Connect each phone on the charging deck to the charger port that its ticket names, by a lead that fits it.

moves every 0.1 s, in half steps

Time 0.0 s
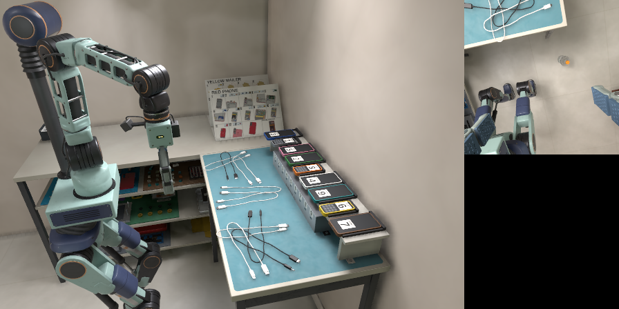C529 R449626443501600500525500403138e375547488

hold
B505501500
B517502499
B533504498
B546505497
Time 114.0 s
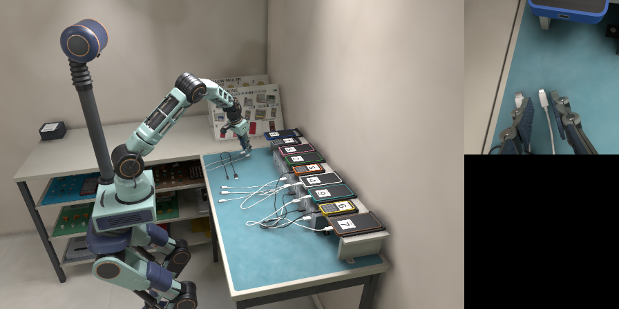C529 R508703631526594522562501421028e456595547

R500508500500500500496
R500516500
R500528500
R500534500498500500500
R500530500
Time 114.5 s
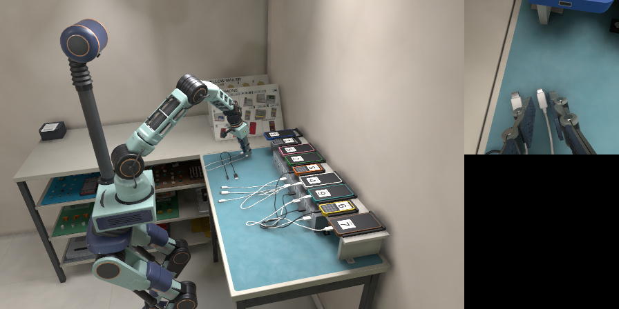C529 R508709631526594522562501421024e457597549

R500520500
R500510500
hold
hold
R500500500500500500476
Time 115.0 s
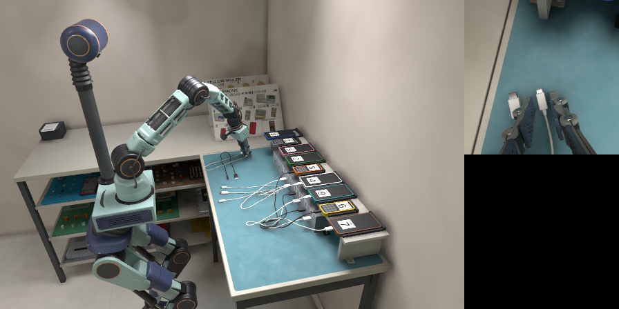C529 R509712631526594521562501421024e458598550

hold
hold
hold
hold
hold
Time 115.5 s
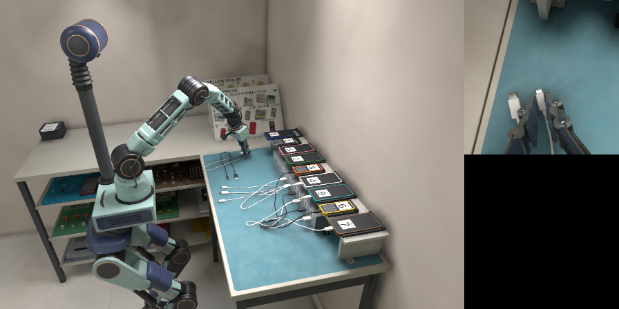C529 R509712631526594521562501421012e458598550

R500484500
R502466500500502500500
R506442499500512500500
R512426499500526500500
R523422501500540500500
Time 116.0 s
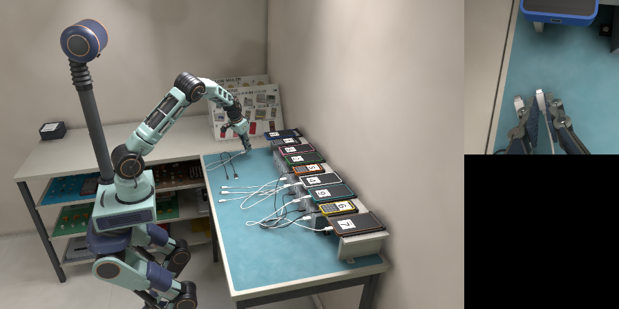C529 R510700631528594519554501416012e454594549

R533426502500550500500
R545436505500546500500
R553446505500538500500
R548472504500522500500
R537492507
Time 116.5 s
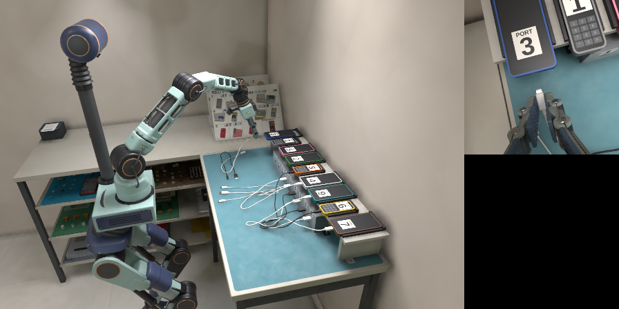C529 R521685632531595508520501402012e453597555

R522502505
hold
hold
hold
R506500500
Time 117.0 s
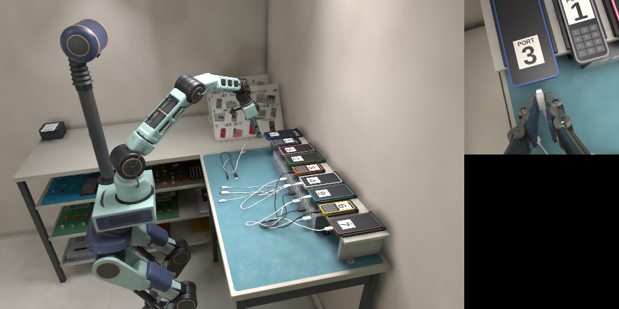C529 R524685632532594508520501402012e454599556

R513498501
R513500503
R513500503
R511500503500500498500
R513500503
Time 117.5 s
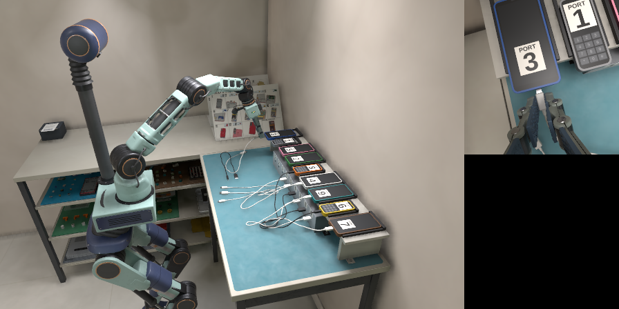C529 R527685633532594508520501402012e455601557

R513500503
R513500503
R513500503
R513500503
R513500501
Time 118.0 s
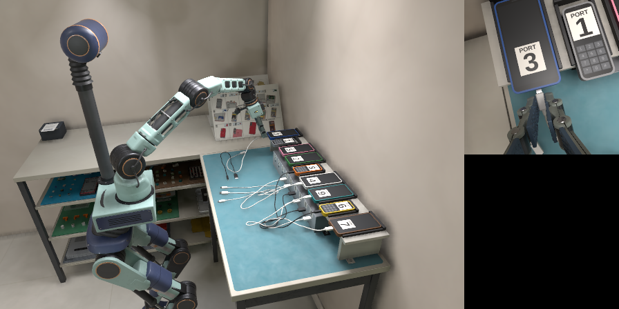C529 R531685634533594508520501402012e457604559

R511500501
R513500503
R513500503
R513500503
R517500502
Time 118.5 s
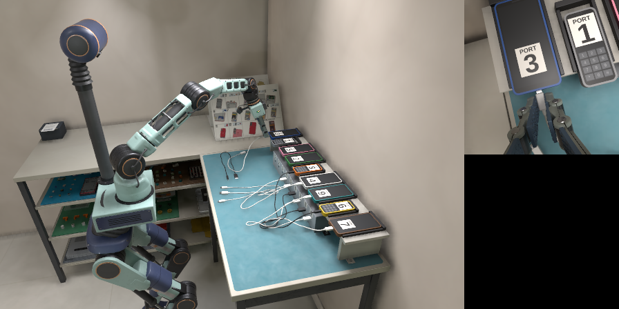C529 R533685634532594508520501402012e458608560

R519500503
R519500503
R519500503
R519500503
R513500503
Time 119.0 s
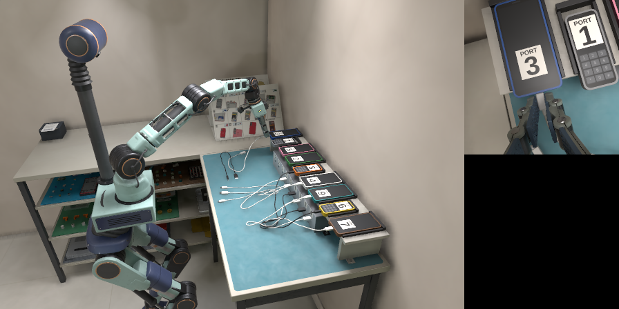C529 R534685634531595507520501402012e459610561

R506500500e501490487
R504500499e501490487
R502500500e500494494
Re500496498
hold
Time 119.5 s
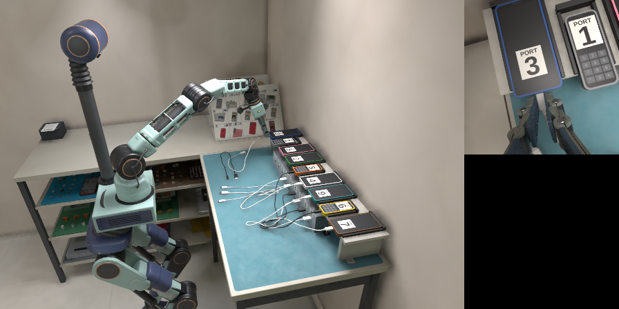C529 R534685634532594508520501402012e459609560

hold
R502500500500500500516
hold
hold
hold
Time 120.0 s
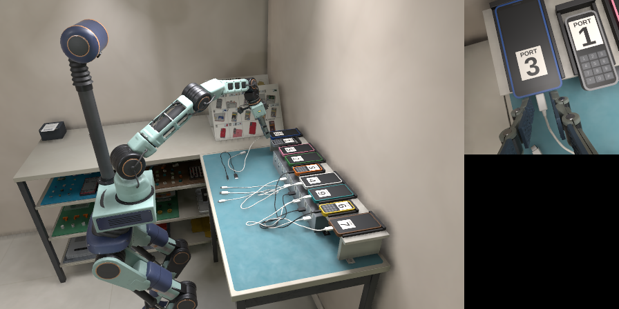C529 R534685634532594508520501402028e459609560

R500498500
R494484500
R483470498
R457464502500496500500
R430470507500492500500
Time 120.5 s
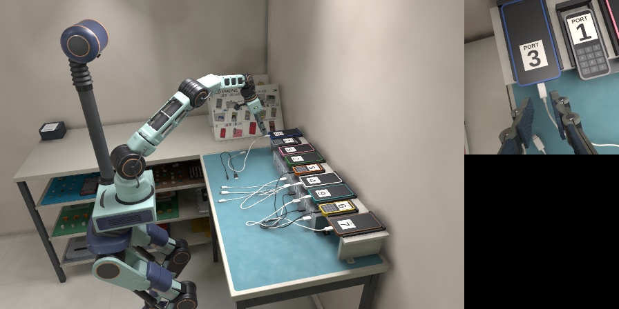C529 R528679635532594509522501402028e456603558

R411496514500482500500
R405528515500474500500
R412554518500470500500
R422568517500468500500
R447582511500472502500
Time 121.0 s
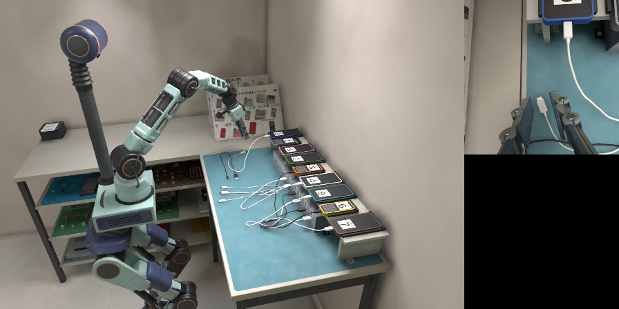C529 R505691639531594517546501411028e448592554

R470588505500478502500
R490570500500488500500e520522507
R496544501
R500518500
R500506500500500502500
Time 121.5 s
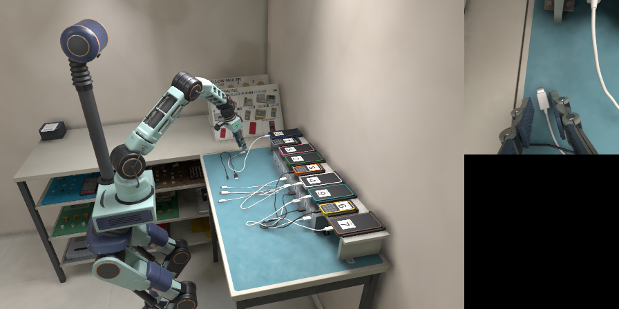C529 R502704639529594519553501415028e451596555

hold
hold
R502506500
R502514501
R500526502498500500500
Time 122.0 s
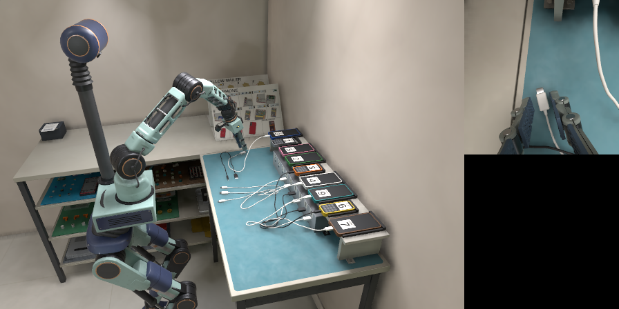C529 R503706639529594519553501415028e452597556

R500536500
R500532500
R500520500
hold
R500504500
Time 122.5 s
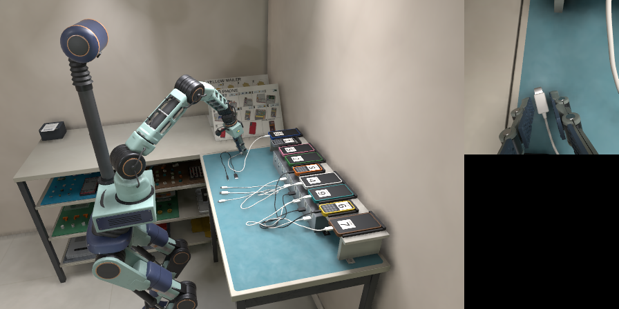C529 R503712639528594518553501415028e453600558

hold
R500500500500500500472
hold
hold
hold
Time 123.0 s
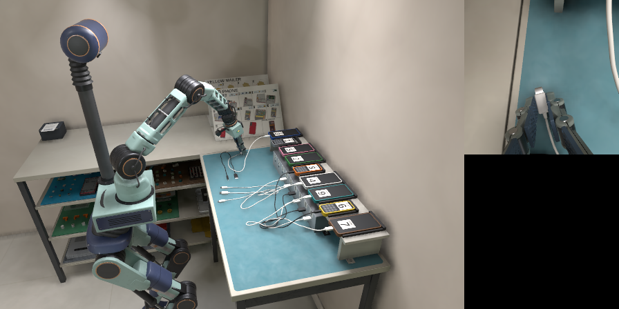C529 R503712639528594518553501415016e453600558

hold
hold
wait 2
R500486500
R500468500
R500438500500502500500
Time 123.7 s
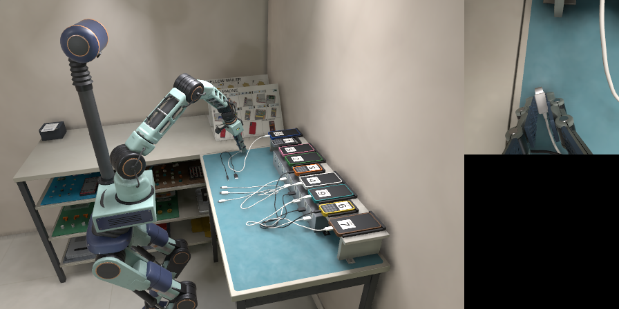C529 R503707639528594518552501415016e452598557

R501416498500504500500
R502400493500506500500
R508398482500508500500
R519418450498510500500
R530452421498512500500e492464444
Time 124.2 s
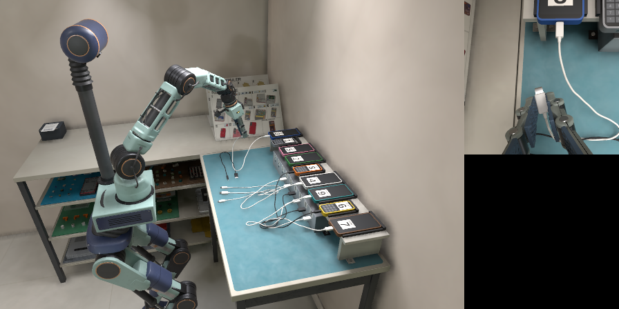C529 R505683632530594516546500411016e447588549

R538488402500514502500
R538510396500514502500
R538518396500514500500
R537520398498514500500
R538520396498514500500
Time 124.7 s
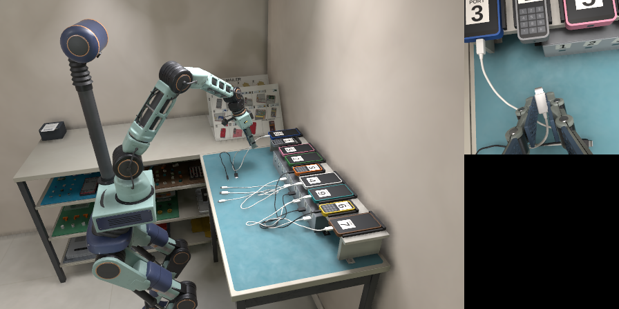C529 R516686604532594512534501406016e446581534

R538520396498514500500
R538518396500512500500
R538522396500512500500e507496455
R541528401500512500500
R548536410498510500500
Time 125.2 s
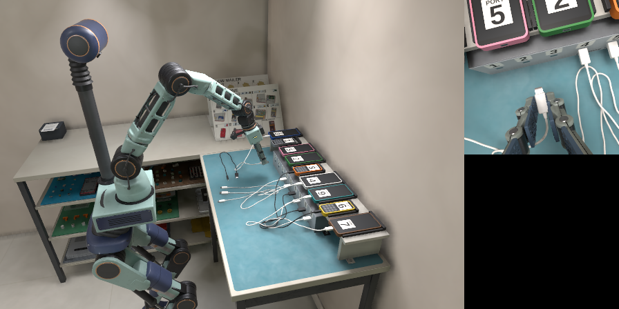C529 R527693576533594509523501403016e447579523

R552550444498508500500
R553558481
R548542501500504498500
R534518506500502498500
R517502504
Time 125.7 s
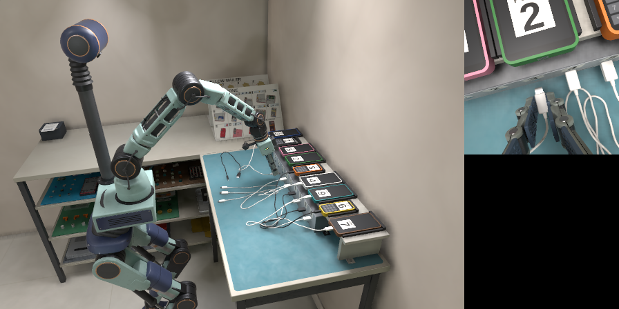C529 R539702572533594507520501402016e457587523

R505500503
hold
hold
R506500500
R511500501
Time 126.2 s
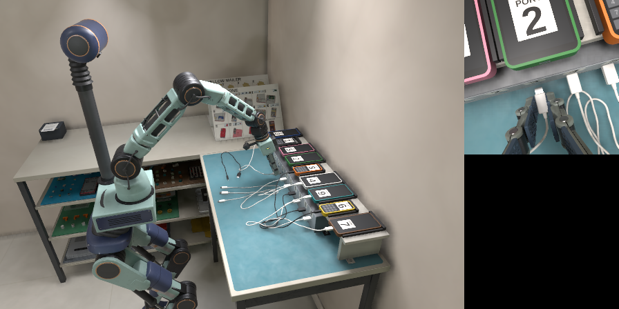C529 R540702572533594507520501402016e458588523

R513500503
R513500503
R513500503
R513500503
R515500502501500498500
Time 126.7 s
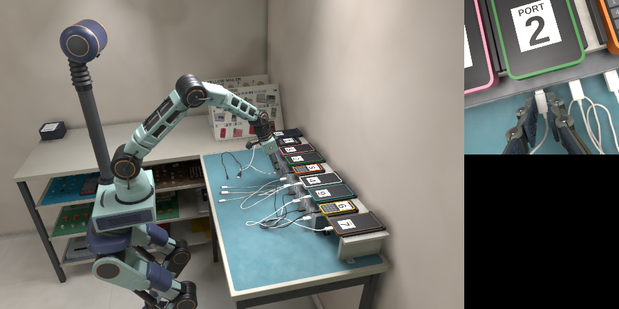C529 R543702573532594507520501402016e460590524

R519500503
R524500504
R526500504
R522500505
R521500503
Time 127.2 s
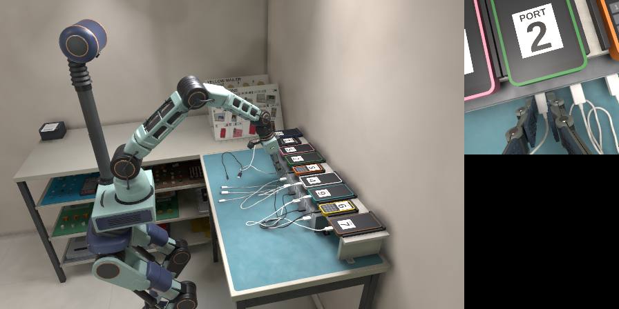C529 R544702573531595507520501402016e461592524

R515500502
R506500500
R502500500
R498500499
hold
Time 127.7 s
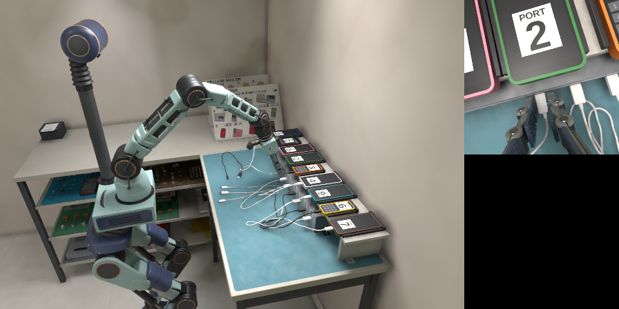C529 R544702573534594508520501402016e460590524

hold
R498500499500500500512
hold
hold
hold
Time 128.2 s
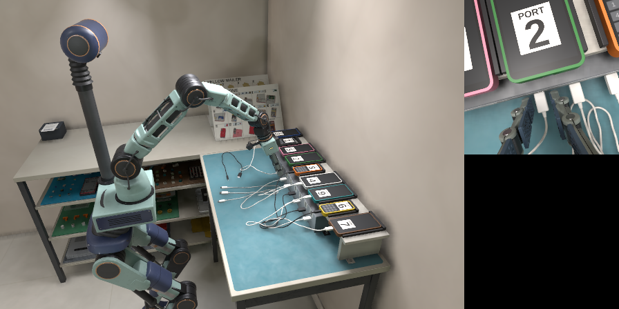C529 R544702572534594508520501402028e460590524

R500498500
R498486500
R492472502
R472460505500508500500
R452456508500518500500
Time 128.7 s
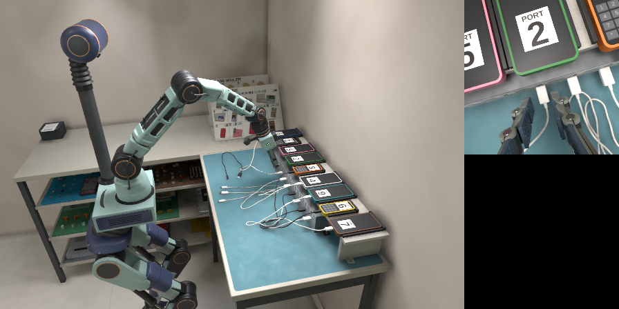C529 R539696573534594507516501401028e456586524

R448470513500536500500e458468529
R448488515500556500500e466482547
R454502515499564502500
R456504515499566502500
R460508514500568500500
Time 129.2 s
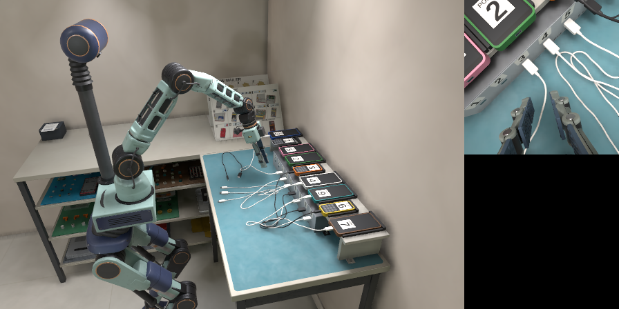C529 R526694577532594488463501407028e447582535

R464508513500568500500
R464506513500566500500
R464508513500568500500
R462508514500568502500
R462508514500568502500
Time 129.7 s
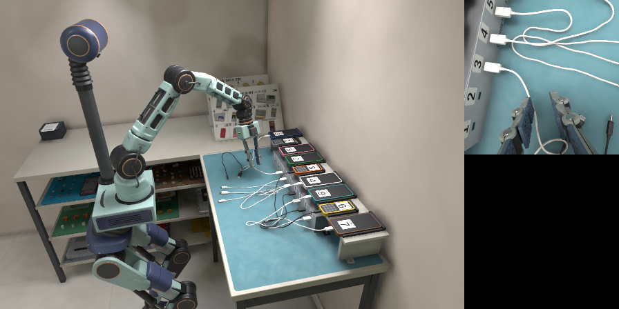C529 R516696580517594472414501448028e446587548

R462508514500566500500
R461510516500566500500
R459510516500566500500e511522520
R456512515500564500500
R455516517500558502500
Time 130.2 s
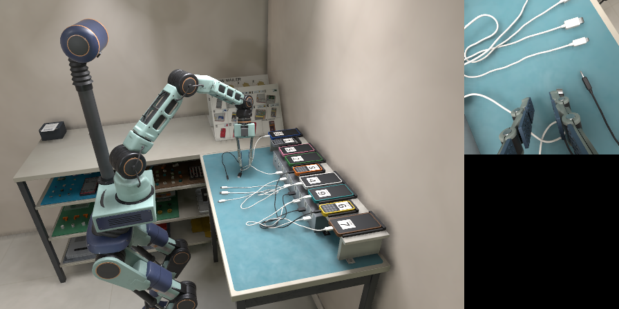C529 R504699585498594467400500508028e448592555

R457520519500548502500
R472526511500528500500
R486526503
R496516501
R498506500
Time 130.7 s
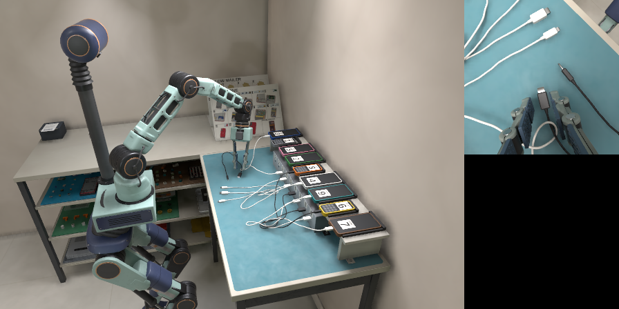C529 R499704587491594468403500525028e448595558

hold
hold
R500506502
R500514502
R500528500
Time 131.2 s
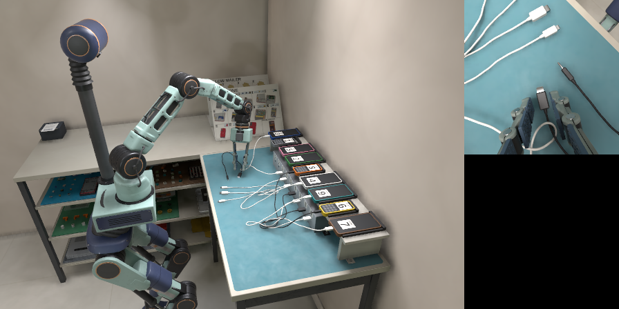C529 R499706587491594468403500525028e449595558

R500534500502502500500
R500530500
R502518500500500500500
R500510500
hold
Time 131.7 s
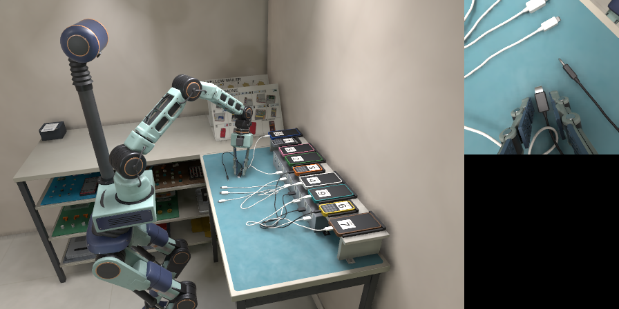C529 R499712587491595469403499526028e450598560

hold
R500500500500500500472
hold
hold
hold
hold
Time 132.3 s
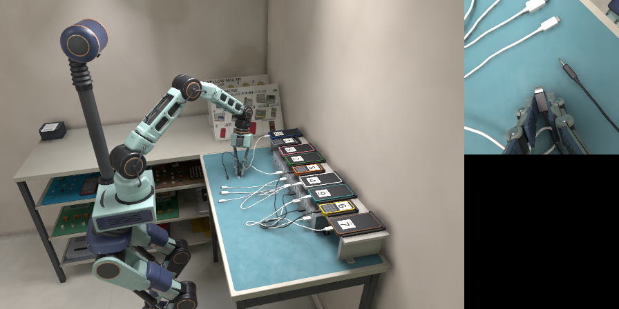C529 R499712587491595469403499526016e450598560

hold
R500486500
R502470500500498500500
R507456502500486500500
R512450505500470500500
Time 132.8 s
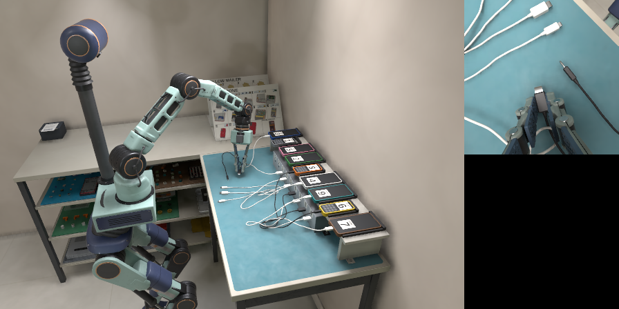C529 R500707587493595468402500521016e449596558

R520454507500454500500
R529466509498442500500
R534478512498438500500
R534482514500434500500e496486483
R533484510500434498500
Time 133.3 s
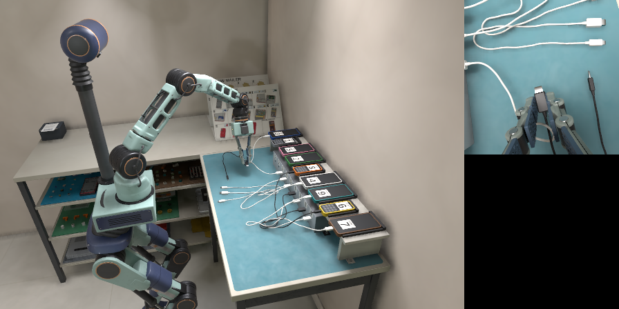C529 R507698590510594469405499468016e446591556

R533488510500434498500
R532490513500434500500
R532492513500434500500
R532494515502434500500
R532496515500434500500
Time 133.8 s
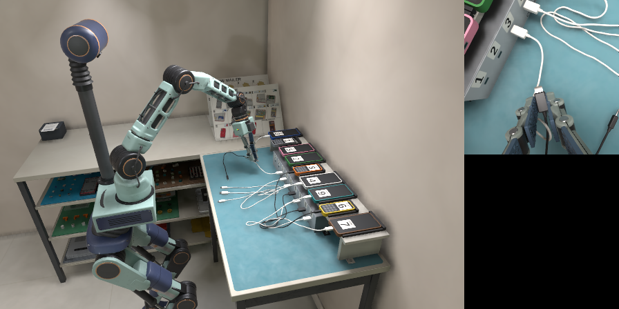C529 R516695594528594481442501418016e445587550

R534500512500436500500
R534504514500434500500
R534514512500434500500
R533522508502438500500e533508459
R535532508502446500500e540518463
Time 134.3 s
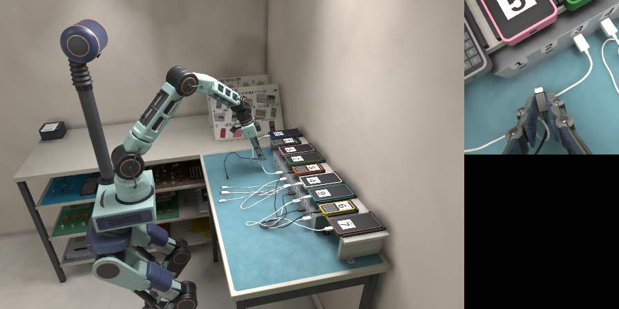C529 R525698597534594500500501400016e451587541

R535532508500458500500
R533522510500476500500
R529510507
R517504502
hold
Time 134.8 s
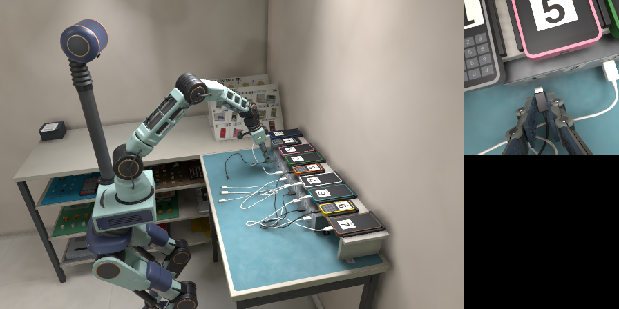C529 R533703599533594508520501402016e458593538

hold
hold
hold
R506500500
R511500501500500502500
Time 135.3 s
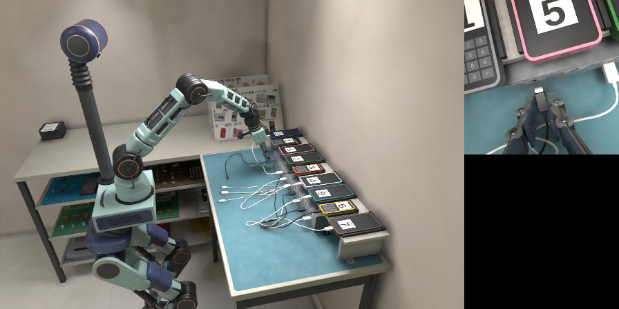C529 R534703599533594508520501402016e458593538

R513500501
R513500503
R511500503
R513500503
R516500504
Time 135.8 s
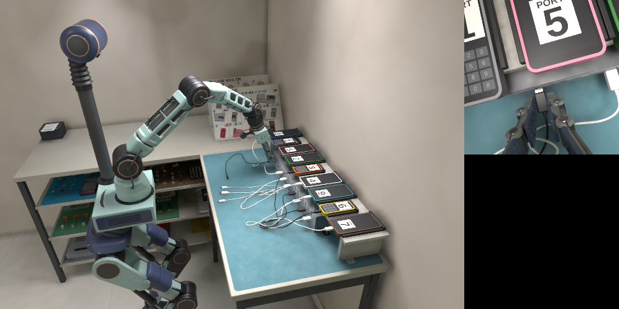C529 R537703599532594507519501402016e461595538

R519500503
R522500505
R524500504
R521500503
hold
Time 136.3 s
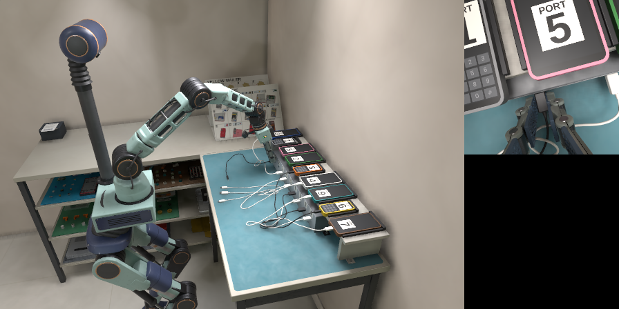C529 R538703600530595507520501402016e462597539

R513500503
R506500500
R500500500
R498500499
hold
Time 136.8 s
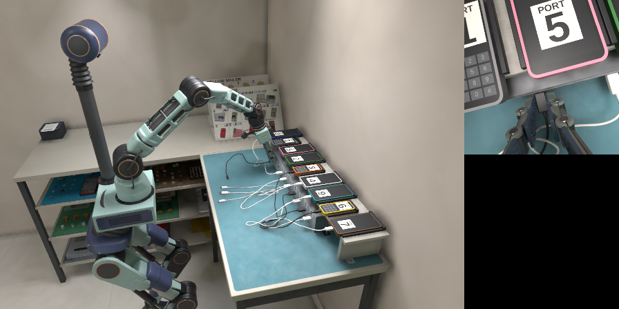C529 R538703600533594508520502402016e461596539

hold
R498500499498500500512
hold
R498500499500500500500
hold
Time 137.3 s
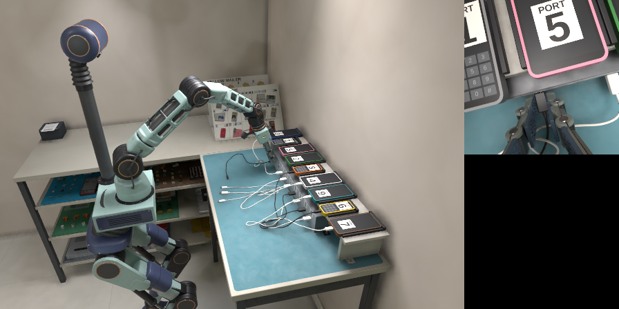C529 R538703600533594508520501402016e461596539

hold
hold
hold
hold
R500498502
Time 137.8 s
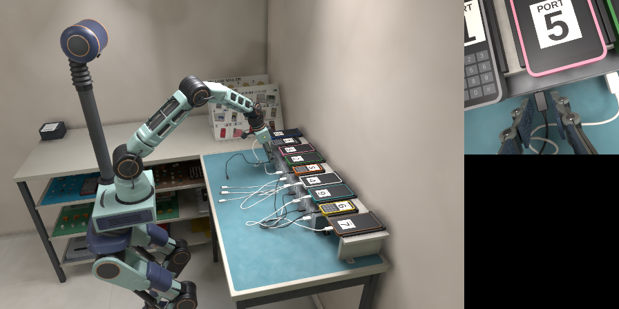C529 R538703599533594508520501402028e461595539

R496486501
R489474499
R469460491502506500500
R449454486500516500500
R436466481500534500500
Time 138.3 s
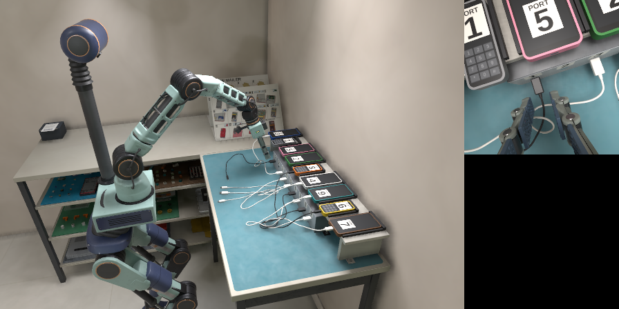C529 R529694597534594506511502401028e454588537

R433490479500550500500
R435504479499558502500e461480526
R439506480499560502500e472490528
R446508480498562500500e476496529
R446510482498562500500e479500530
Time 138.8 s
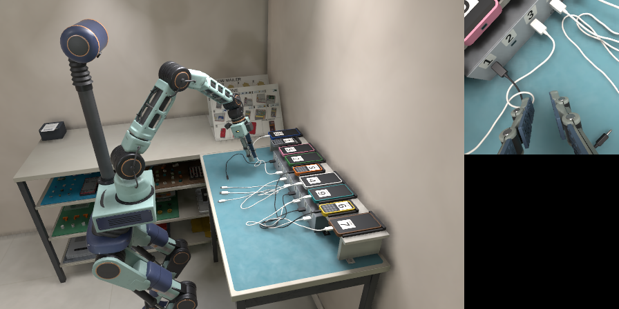C529 R513695592531594487457501410028e443582544

R446510482500564502500e482500527
R446508482500564502500e485502524
R444508481498564500500e489502521
R442510481498562500500
R442510481500562502500
